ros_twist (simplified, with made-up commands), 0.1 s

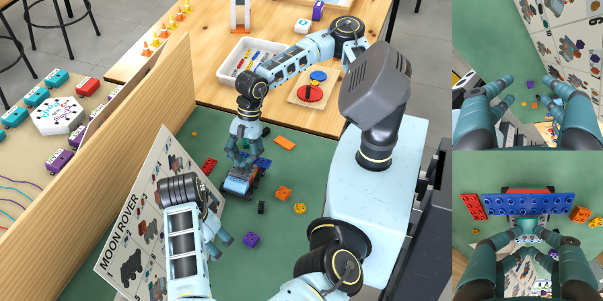R 391 -156 991, 0 33 -94, -100 2 1, 13, tips 18 -14 130, 19 16 131, -19 6 128, -19 -6 128. L 332 184 1095, -8 -25 -97, 95 -32 1, 43, tips 19 30 131, 19 -29 131, -19 -30 131, -19 30 131. Base. Camera 39 718 1973, 29 -64 -71, -92 -39 -3

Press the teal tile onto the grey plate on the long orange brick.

right_twist: {linear: {x: 0.002, y: 0.003, z: -0.006}, angular: {x: 0.00, y: 0.00, z: 0.00}}
right_gripper: {position: 0.000}
right_thumb: {thumb_x: 0.000, thumb_y: 0.000, thumb_z: 0.000}
right_index: {index_x: 0.000, index_y: 0.000, index_z: 0.000}
right_middle: {middle_x: 0.000, middle_y: 0.000, middle_z: 0.000}
right_ring: {ring_x: 0.000, ring_y: 0.000, ring_z: 0.000}
left_twist: {linear: {x: 0.000, y: 0.000, z: 0.000}, angular: {x: 0.00, y: 0.00, z: 0.00}}
left_gripper: {position: 0.043}
left_thumb: {thumb_x: 0.000, thumb_y: 0.000, thumb_z: 0.000}
left_index: {index_x: 0.000, index_y: 0.000, index_z: 0.000}
left_middle: {middle_x: 0.000, middle_y: 0.000, middle_z: 0.000}
left_ring: {ring_x: 0.000, ring_y: 0.000, ring_z: 0.000}
cmd_vel: {linear: {x: 0.000, y: 0.000}, angular: {z: 0.00}}
